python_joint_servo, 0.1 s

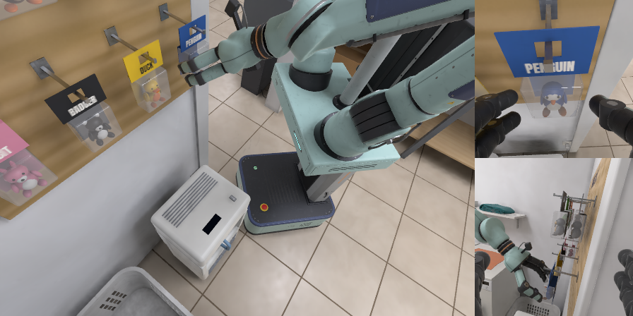R joints 6 -33 -3 132 50 72 -35, 378 -142 1424, 55 83 -7, 83 -55 8, 152, tips 0 -92 177, 15 90 178, -15 90 178. L joints 12 -7 25 134 38 21 9, 505 74 1197, 56 -55 -61, -70 -71 0, 87, tips 0 56 176, 15 -54 178, -15 -54 178. Torso joints 527. Camera 540 574 1553, -17 -52 -84, -98 15 11
right.servo_j([0.109, -0.583, -0.046, 2.306, 0.873, 1.250, -0.609])
right.gripper.move(0.152)
right.move_thumb(0.000, -0.092, 0.177)
right.move_index(0.015, 0.090, 0.178)
right.move_middle(-0.015, 0.090, 0.178)
left.servo_j([0.215, -0.125, 0.437, 2.333, 0.672, 0.375, 0.159])
left.gripper.move(0.087)
left.move_thumb(0.000, 0.056, 0.176)
left.move_index(0.015, -0.054, 0.178)
left.move_middle(-0.015, -0.054, 0.178)
torso.move(0.527)

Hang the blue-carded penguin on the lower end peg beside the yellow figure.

left.servo_j([0.210, -0.238, 0.333, 2.396, 0.698, 0.494, 0.023])
left.gripper.move(0.107)
left.move_thumb(0.000, 0.067, 0.176)
left.move_index(0.015, -0.065, 0.178)
left.move_middle(-0.015, -0.065, 0.178)
